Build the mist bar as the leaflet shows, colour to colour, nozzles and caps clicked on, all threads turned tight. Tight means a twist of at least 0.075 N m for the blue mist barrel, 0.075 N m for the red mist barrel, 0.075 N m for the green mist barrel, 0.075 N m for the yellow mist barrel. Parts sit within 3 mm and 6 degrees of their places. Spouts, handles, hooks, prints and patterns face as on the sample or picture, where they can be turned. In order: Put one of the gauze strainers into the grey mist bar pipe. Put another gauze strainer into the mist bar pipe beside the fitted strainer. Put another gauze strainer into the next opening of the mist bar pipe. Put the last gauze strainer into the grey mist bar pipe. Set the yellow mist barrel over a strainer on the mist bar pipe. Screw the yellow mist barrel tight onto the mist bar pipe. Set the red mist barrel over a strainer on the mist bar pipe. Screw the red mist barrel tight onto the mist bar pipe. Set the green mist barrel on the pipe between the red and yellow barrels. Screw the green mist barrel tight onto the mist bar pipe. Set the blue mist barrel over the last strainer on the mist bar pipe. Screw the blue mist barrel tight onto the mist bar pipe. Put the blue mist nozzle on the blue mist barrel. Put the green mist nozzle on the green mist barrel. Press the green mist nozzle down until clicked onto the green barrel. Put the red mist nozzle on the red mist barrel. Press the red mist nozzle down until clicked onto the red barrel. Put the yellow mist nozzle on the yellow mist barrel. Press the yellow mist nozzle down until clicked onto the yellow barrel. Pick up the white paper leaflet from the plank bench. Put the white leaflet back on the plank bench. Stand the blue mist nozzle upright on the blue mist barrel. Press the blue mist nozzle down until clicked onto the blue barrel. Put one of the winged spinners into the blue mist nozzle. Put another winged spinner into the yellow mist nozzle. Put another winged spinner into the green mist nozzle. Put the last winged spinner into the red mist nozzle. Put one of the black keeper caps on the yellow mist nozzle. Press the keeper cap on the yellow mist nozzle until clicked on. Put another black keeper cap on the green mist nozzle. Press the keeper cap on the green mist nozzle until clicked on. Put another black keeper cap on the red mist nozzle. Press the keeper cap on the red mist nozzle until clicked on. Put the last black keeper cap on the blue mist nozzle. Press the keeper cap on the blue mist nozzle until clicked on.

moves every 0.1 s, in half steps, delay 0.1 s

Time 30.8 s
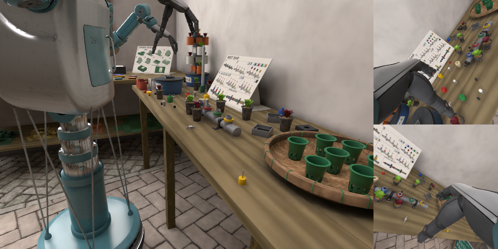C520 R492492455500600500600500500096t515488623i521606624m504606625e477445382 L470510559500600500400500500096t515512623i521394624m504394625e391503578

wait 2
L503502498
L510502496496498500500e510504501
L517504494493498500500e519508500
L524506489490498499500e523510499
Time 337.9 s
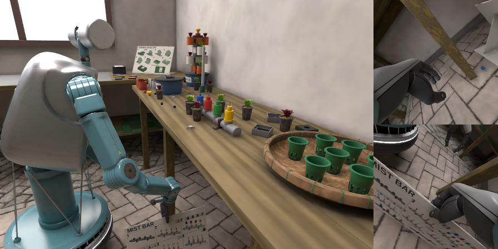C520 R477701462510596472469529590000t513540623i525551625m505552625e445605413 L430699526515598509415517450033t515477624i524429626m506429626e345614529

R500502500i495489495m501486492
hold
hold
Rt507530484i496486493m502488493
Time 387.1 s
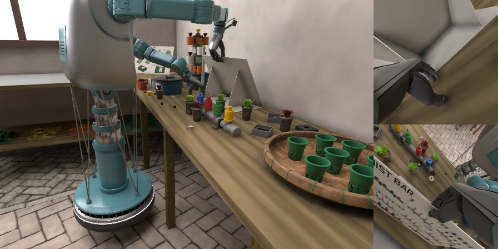C520 R548519562547585523423552462000t516539624i523550625m506551625e516469500 L515576572500600500410500456050t515486625i524421626m507421625e431508597

R491502494503500493500
R490500495503500493500
R490500495502500496500 Lt499500499
R492502495502500496500
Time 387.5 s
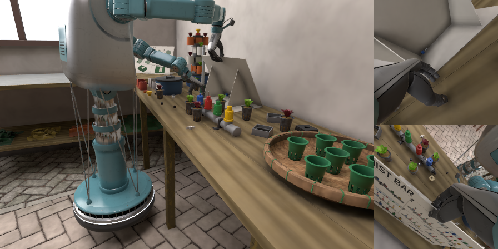C520 R546519561550583524426556463000t516539624i523550625m506551625e516469497 L515576572500600500410500456049t515486625i524421626m506421625e431508597

R496502498t501531484i497485493m499487492
Lt500500501m500499500
Ri497484492m499486491 Lt501500501
Ri498481490m497484490 Lm501499500
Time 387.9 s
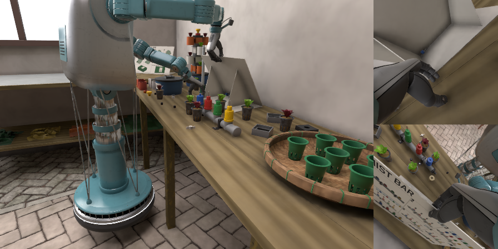C520 R546519561551582525426557464000t515539624i521550625m507551625e516469495 L515576572500600500410500456049t514486624i524421626m506421625e431508597

Ri498484492m498486491
Ri496489495m500488493
hold
R497500499i497486493m500489494
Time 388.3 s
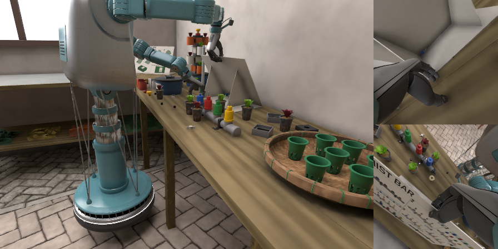C520 R546519561551582525426557464000t514538624i522550625m503550625e516469496 L515576572500600500410500456050t515486625i524421626m507421625e431508597

R497500499501500497500m503492496
R495498496502500496500i496487494m504494497
R492498495502500496500i495491496m503492496 Lt501500499
R491498496502500496500i495488494m500487492
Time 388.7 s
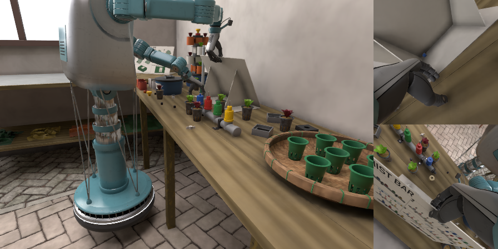C520 R545519560553581526427559464000t513540623i523552626m506552626e516470494 L515576572500600500410500456050t515486624i524421626m507421625e431508597

R491498496501500494500i496484492m499485491
R493498497502500496500 Lm499500500
R496498498i495487494m501488493 Lt500500501
R499496498501500497500i494492496m500487492
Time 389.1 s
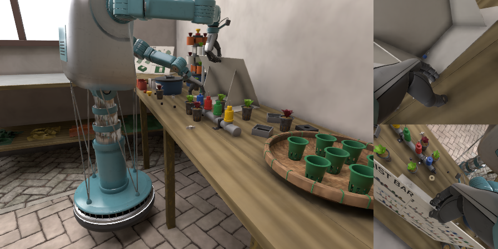C520 R543519560554580527429561465000t514539624i526550625m506551625e516470492 L515576572500600500410500456049t516486624i524421626m506421625e431508597

R499498498i495489495m498485491
Rt504530485i496484493
Ri495485493m500486492 Lt499501500
Rm498484491
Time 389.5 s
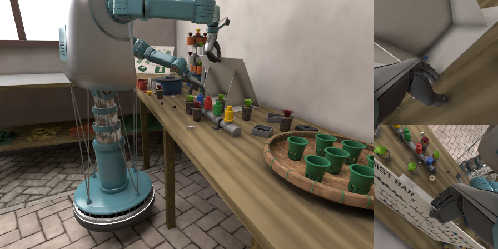C520 R543519560555579526429561465000t513539623i523551625m507552625e516470492 L515576572500600500410500456049t516485625i524421626m506421625e431508597

Ri497483491m499485491
Rt505530485m500487493 Li501499500
R500500500502498499500 Lm501499501
R499504498502498496500i496484492m499485491 Lm501499500
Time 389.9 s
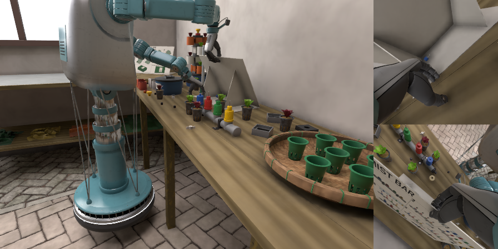C520 R543519560555579527429561465000t514539624i523551625m509551625e516470491 L515576572500600500410500456050t515486625i524421626m506421625e431508597

R496504498503500493500i496484493m496482489
R495502496i496487494m497484490
R494500494501500497500t505532484i495491496m499488493 Li499500500
R491500494501500497500 Lt499501499
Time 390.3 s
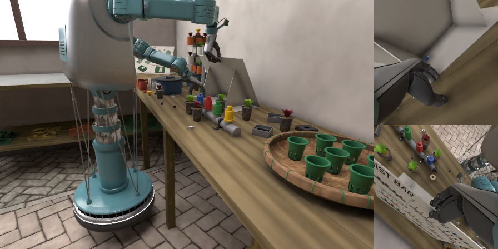C520 R542520559558577528431564466000t514538624i527549625m506550624e516470489 L515576572500600500410500456050t515486625i524421625m507421625e431508597

R491500494502500496500
R491500494i495490495m497485490
R492500495 Lt501500501m499500501
Lt501499501
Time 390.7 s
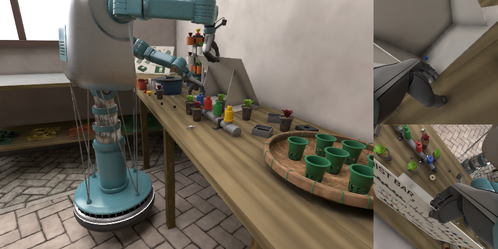C520 R541519558559575529432566467000t514538624i525550625m506550624e516470487 L515576572500600500410500456051t514487624i523421625m507421625e431508597

R497502499t506533484i495489495m499487493
hold
Ri495488495m500489494 Lm500499500
Ri495487494m501491495
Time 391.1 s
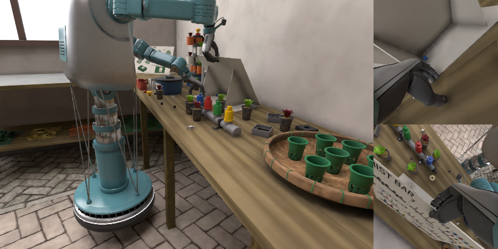C520 R541519558559575529432566467000t513538624i524550625m503550624e516470487 L515576571500600500410501456050t515486625i523421625m506421626e431508597

R498502501
R498502501i497484492m502492495
Ri499481490m501489494
L496500498
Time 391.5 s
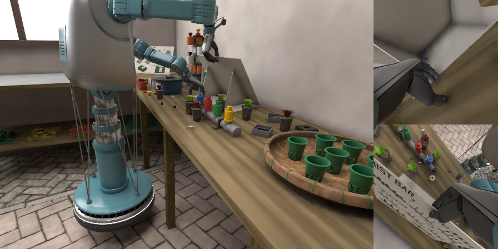C520 R540519558559575529432566467000t513539624i521550625m504551624e516470487 L515576572500600500410500456050t515486625i523421625m506421625e431508597

Ri497484492 L491500496
Rt506533483i497485493m501490495 L486500492
L482500490
R499502498501500497500i496486493m502491495 L485500491
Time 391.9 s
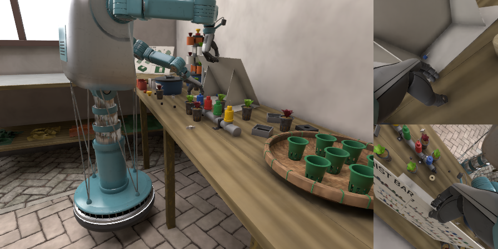C520 R540519558559575529432566467000t514538624i523550625m503551625e516470487 L512576570500600500410500456050t515486625i523421625m506420626e430510599

L488500493
R496502498t505532483m501489494 L494500494
R495502496m498486492
R494502494501500497500m496484490
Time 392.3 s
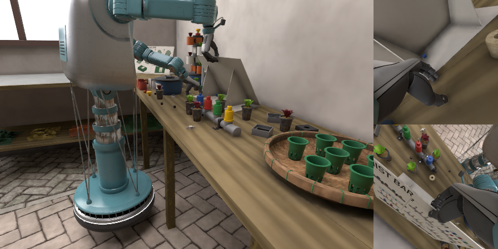C520 R540519558560575529433567467000t515538624i524550625m508550624e516470487 L511576569500600500410500456050t515486625i523421625m506420626e429511599

R494500494
R494500494501500497500i496487494m498486492
R495500496501500497500
R496500498i497485493m499488493
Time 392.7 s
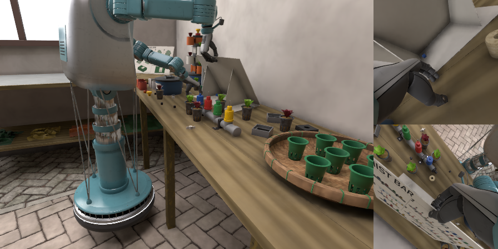C520 R538519557561573530435568467000t514538624i521550625m505550624e516470485 L511576569500600500410500456050t515486625i523421625m506420626e429511599

R497502499502500499500i498483492m500489494
Ri498482491
R497500499
Ri497486493m498486491
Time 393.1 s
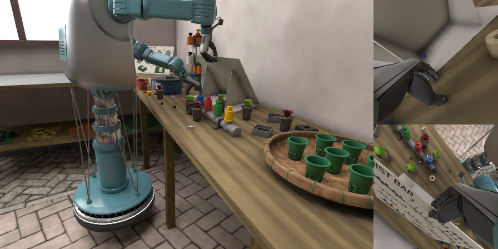C520 R538519557562573530435569468000t515538624i524550625m508550624e516471485 L511576569500600500410500456050t515486625i523421625m506420626e429511599

Ri496488494m497485491
Rt504533483i497486493m498486492
Ri498483492m500489494
Ri496487494
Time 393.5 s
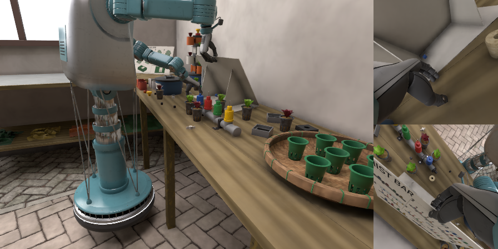C520 R538519557561573530435568468000t515538624i525550625m507550625e516471484 L511576569500600500410500456049t515486625i523421625m506421625e429511599

Ri495489495m498487492
Ri496487494m496483489
hold
Ri495488494m497485491
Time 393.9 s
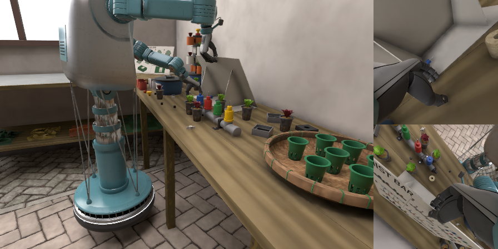C520 R538519557561573530435568468000t515538624i527550625m506550624e516471484 L511576569500600500410500456050t515486625i523421625m506421626e429511599

Ri494491496m498487493
R498498501
Ri496487493m498485491
Ri496486493m496483489
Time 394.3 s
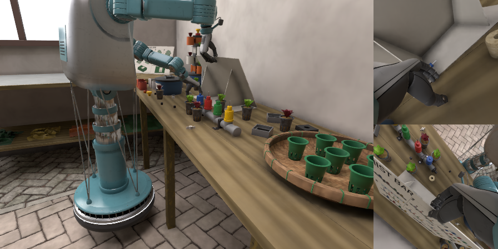C520 R538519557561573530435568468000t515539624i525551625m507551625e516471485 L511576569500600500410500456050t515486625i523421625m506421626e429511599

R500498500i495487494m497485490
R501498502t504533483i494491496m499488493
R504498502498500501500
R508496505498498504500i494488495m498485491 L501500502
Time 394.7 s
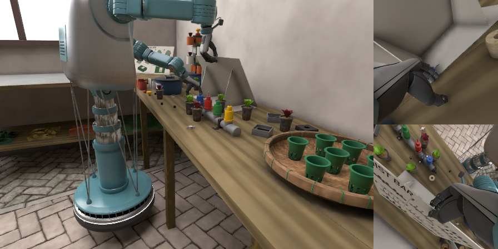C520 R538519557561573530434568467000t516539624i526551625m508551625e516471485 L511576569500600500410500456050t515486625i523421625m506421626e429511599

R512496507497498507500 L504500502
R514496510495498508500i495486493 L507500503m501499500
R515498509495498508500t505531484i495485493m500488494 L510500501
R514498508497498507500 L511500502
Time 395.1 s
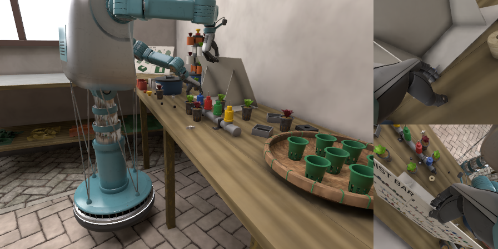C520 R541519559556578528431563464000t514539624i525551625m505551625e516470490 L512576570500600500410500456049t515486625i523421625m507421625e430510598

R512498507498498504500 L512500504m500499500
R506498506i497482491m498485491 L510500505
R504502502500500500500i498481490m497484491 L508500502
R500504500i497483491m498485491
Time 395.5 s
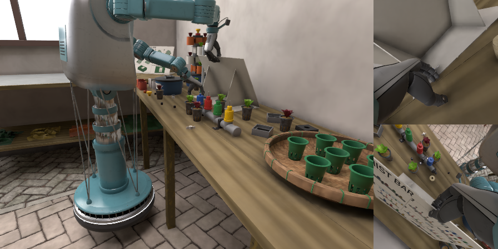C520 R543519560554579528430561463000t516539624i524550625m506551624e516470492 L514576570500600500410500456050t515486625i523421625m507421625e431509597

Rt504532483i496487494m498487492 L502500499
hold
Ri495490496
Rt503533483i494492496m497485491
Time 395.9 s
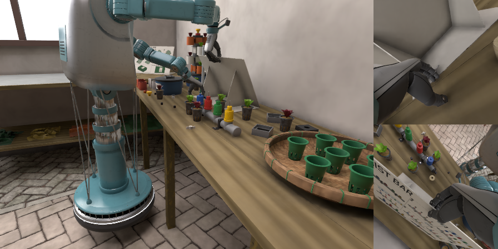C520 R543520560554579528430561463000t517538624i528550625m508550624e516470492 L515576570500600500410500456050t515486625i523421625m507421625e431509596

hold
Ri495488495m497486492
Ri495487494m499488494
R497502499
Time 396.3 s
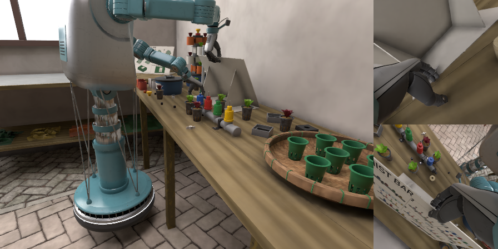C520 R543520560554579528430561463000t516538624i525550625m506550624e516470492 L515576570500600500410500456050t515486625i523421625m507421625e431509596

R493502497i495488494m498486492 Lm499500500
R491500494501500497500i495487494m496484490
R488500493502500496500m497486492
R484500494502500496500i496485493m499489494
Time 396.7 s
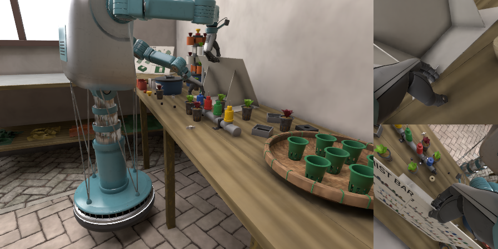C520 R542519559555579528431562463000t515538624i521550625m506550624e516470491 L514576570500600500410500456050t515486625i523421625m506421625e431509596

R484500494502500496500i498482491m499488493
R486502492502500496500i497484492m500490494
R486500492502500496500t503533483i496489495m504496498
R488500493502500496500m503494497 Lm501500501
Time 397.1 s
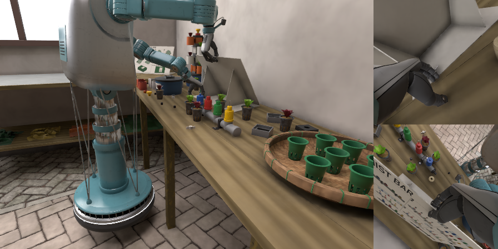C520 R538519558558576530433565465000t516538624i525550625m504551625e516470487 L514576570500600500410500456049t515486625i523421625m506421625e431509596

R491502494502500496500i495488494m501490495
R494502494m499487493
Lm500499500
R499502498i497484492m497485491
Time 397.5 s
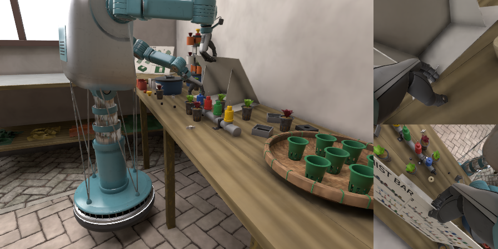C520 R537519557559574531434567465000t516539624i522551625m508551625e516471485 L514576570500600500410501456049t515486625i523421625m507422626e431509596

Li501500500
Lm500498500
R498502501i498482491m498487492
L497500499
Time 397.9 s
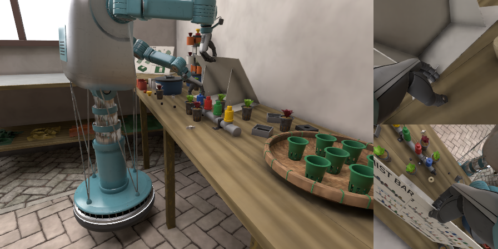C520 R537519557559575531434567465000t515539624i521550625m506551624e516471485 L514576570500600500410500456049t515486625i524421625m506421625e431509596

Rt503532483i498484492m499488493 L492500495
Ri497487494m499489494 L488502493
Ri496488494m501491495 L486500492i499500500m500501500
Ri496490495m504495498 L487500494
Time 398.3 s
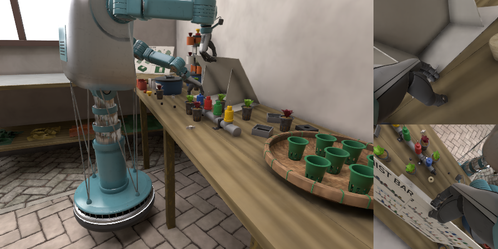C520 R537519557559575531434567465000t515538624i525550625m502550624e516471485 L512576569500600500410500456050t515485625i524421625m506420626e430510598

L488500496
Ri496486494m500488494 L492500495
Rt502531484i496486494m499486492 L495500496
Ri497484492m497484490
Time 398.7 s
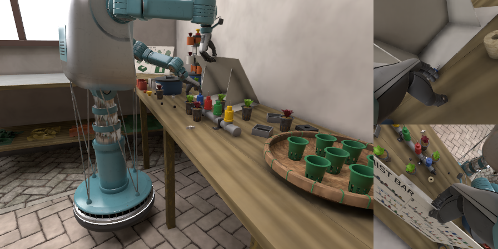C520 R537519557559575531434567465000t515539623i522551625m507551625e516471485 L510576568500600500410501456049t515485625i523421625m506421626e429511599

hold
Ri496488495m500489494
Ri497485493m499488493
hold
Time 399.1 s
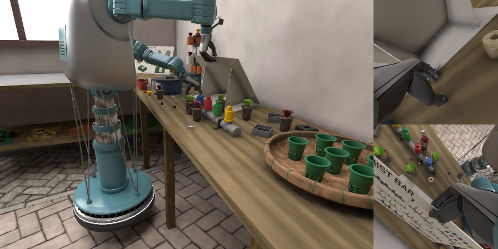C520 R537519557559575531434567465000t515539623i525551625m507551625e516471485 L510576568500600500410500456049t515485625i523421625m506421626e429511599

Ri495488495m498486492
Ri494491496m496485491
R502502499 L499500498
R504502502i496487494m498486492 L494496499e503496508
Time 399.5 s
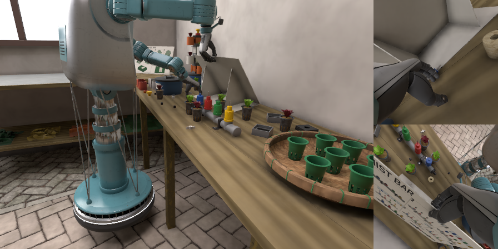C520 R537519557559575531434567465000t515539623i524551625m507551625e516471485 L510576568500600500410500456049t515485625i523421625m506421626e429511599

R508502505498500501500i496485493 L486488497
R510502505498500504500 L478476495
R514502508497500507500i495488495m500489494 L471462492
R515502509497500507500 L467450493
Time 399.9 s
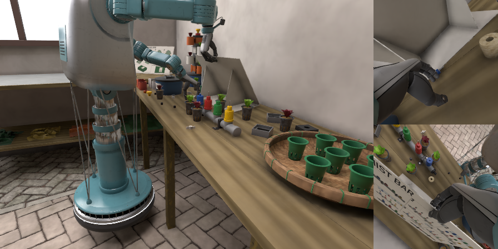C520 R539519558557577530432564464000t515539624i525550625m506551625e516470487 L506571567501600500410501456049t515485625i523421625m506421626e428511604

R518502510496500505500i495488494m499488493 L466438495
R518500510496500505500t503532484i496486493m497485491 L469426500501498502500e503484534
R519500512498500504500 L473414506e512468537
R521496510499500503500m498486492 L474404512499496503500e518450543
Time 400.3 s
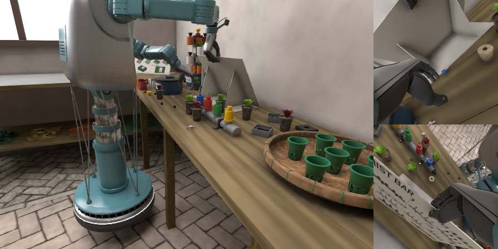C520 R543520560553580528429560463000t515539624i526550625m506551625e516470492 L499555567501600500410501456049t515485625i523421625m506421626e428508612

R524490511498500501500i495489495m499488493 L472404520e521436548
R523488514498500501500 L473412524500496500500e518428550
R522486512498500501500m497485491 L471426533500494500500e509434548
R521484510m496483490 L469442544499494503500e493456549
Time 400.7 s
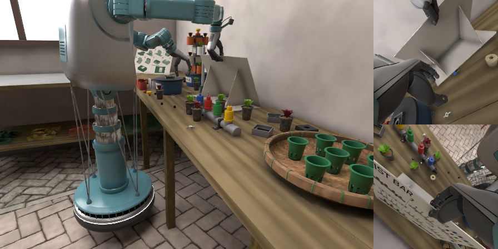C520 R547518562552581527428558462000t515539624i526551625m509552625e516470496 L494538571501600500412501453049t515485625i523421625m506421626e431497620

R520476509500500500500 L463456557499494503500e478476554
R517460508500500500500t504531484i494487494m498485491 L459462573501494502500
R516444506498500501500m499487493 L455466586501494502500
R515428505498498501500i495486493 L452470592500494500500
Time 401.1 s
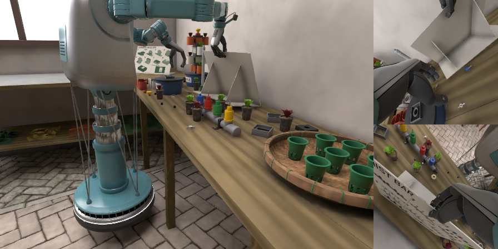C520 R552510564550582526427557461000t515539624i523552625m506552625e516465501 L484527587500600500414500449049t515485625i523421625m506421626e424490636

R514418503i496483492m498486492 L450476593500494500500e432484572
R510418501500498500500m497484491 L451482590501494502500e430482566
R503422493500496500500e494448506 L453486587501494502500e428486558
R491428486500492500500i495488494m497484490e494442487 L453492582501494502500e423490551
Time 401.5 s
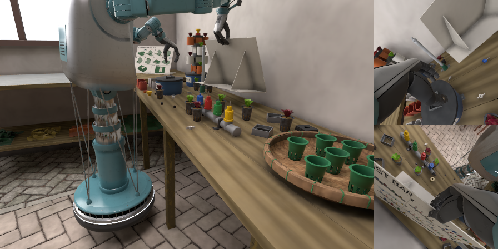C520 R554493564549583527428556460000t515539624i525550625m507552625e515455505 L474523607500600500416500445049t515485625i523421625m506421626e408487650

R478430476501488497500t504532483i495490495m498484490e494442468 L453494579500496500500e417488545
R464436469501484497500i496488494m499485491 L454494577500496500500
R460444466500484500500i496485493m500487493e493452455 L459496569500496500500
R466458472500486500500t504531484m500489494e491452463 L469498553
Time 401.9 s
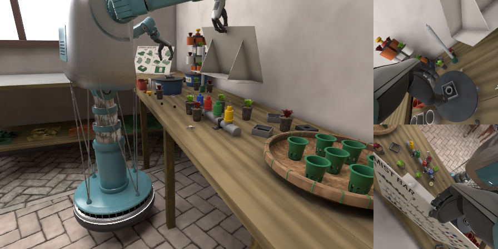C520 R548481559547582531432557453000t515539624i526551625m504551624e514447499 L465522622501600500418501443049t515485625i523421625m506421626e395485658

R478470481500490500500i494489495m502492496e490464473 L479498535
R489486490 L491498515
Rm502489494
Ri494487494m500485491
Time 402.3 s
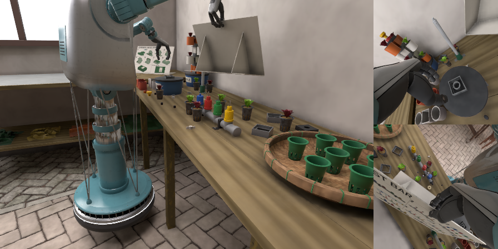C520 R544476556545583534435556449000t514540623i526551625m506554626e512440493 L461521628500600500418500442049t515485625i523421625m506421626e385484661

Rm499483491
R497496499501498502500i495486493
R494496494499490503500i495484492e497490495
R490496492498482501500i495485493e494480490
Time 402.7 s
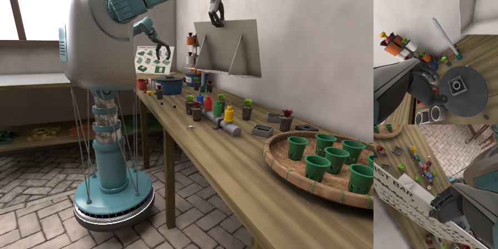C520 R544476556543583535435555448000t515539624i526551625m507552625e512440493 L461521628500600500418500442049t515485625i523421625m506421626e385484661

R488492489497474502500i493488494m498485491e491478486
R486490490497468502500i493489495e494482490
R490492492497468502500e495488492
R491494494498470504500t505531484i496484493m498484490e495486496
